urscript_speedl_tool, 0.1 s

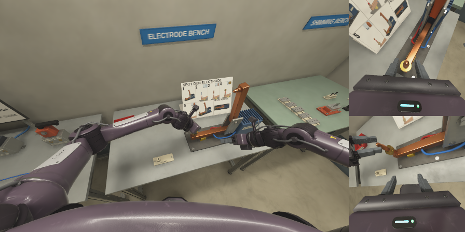R 280 562 292, -46 82 34, 89 42 19, 58. L 128 572 401, 50 77 40, 63 0 -78, 45. Base. Head 2 50. Camera 769, 0 77 64, 100 0 0

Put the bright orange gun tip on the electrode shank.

speedl(in_tool([0.000, 0.000, 0.000, 0.00, 0.00, 0.00]), a=5) # right
rq_move(120) # right
speedl(in_tool([-0.023, -0.009, -0.115, 0.03, 0.00, -0.04]), a=5) # left
rq_move(151) # left
set_base([0.000, 0.000, 0.00])
set_head([0.00, 0.00])
